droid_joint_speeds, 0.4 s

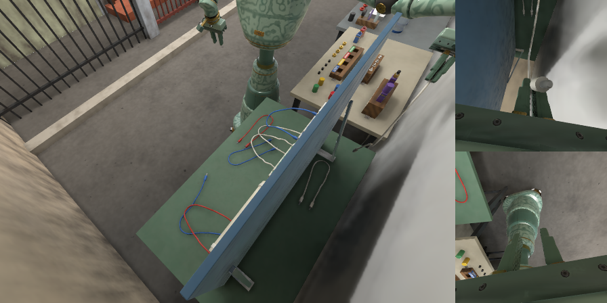R joints 111 33 -121 116 130 -80 96, 342 -140 1196, -17 1 -99, -1 -100 0, 30. L joints 77 66 -12 33 101 -108 162, 463 724 1388, 71 -12 -70, 17 99 0, 5. Torso joints 558. Base. Camera 1210 487 1859, -41 -31 -86, -52 85 -6

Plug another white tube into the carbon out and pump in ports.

[0.00, 0.00, 0.00, 0.00, 0.00, 0.00, 0.00, 0.73, -0.62, 0.39, 0.23, 0.45, 0.74, -0.56, 0.28, 1.00, 0.000, 0.000, 0.000, 0.000]
